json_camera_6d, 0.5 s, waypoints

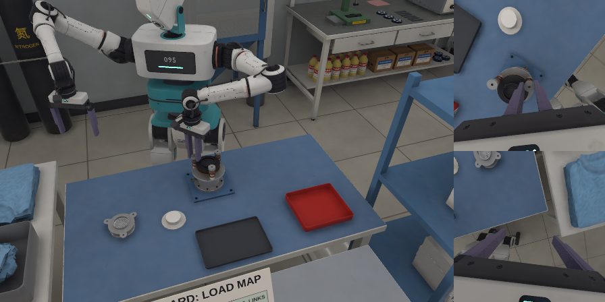R -576 -78 1423, 0 77 63, -99 -8 10, 128. L -127 20 1433, 0 77 63, -86 -32 39, 27. Base. Camera 1068, 0 -77 -63
{"right": {"position": [-0.576, -0.078, 1.423], "rotation": [-0.125, 0.630, -0.767, -0.992, -0.078, 0.098], "gripper": 0.128}, "left": {"position": [-0.127, 0.020, 1.433], "rotation": [-0.503, 0.547, -0.670, -0.864, -0.321, 0.387], "gripper": 0.027}, "base": [0.000, 0.000, 0.000]}

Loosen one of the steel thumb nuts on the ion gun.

{"right": {"position": [-0.576, -0.078, 1.423], "rotation": [-0.125, 0.630, -0.767, -0.992, -0.078, 0.098], "gripper": 0.128}, "left": {"position": [-0.127, 0.020, 1.432], "rotation": [0.301, 0.604, -0.738, -0.954, 0.190, -0.233], "gripper": 0.000}, "base": [0.000, 0.000, 0.000]}
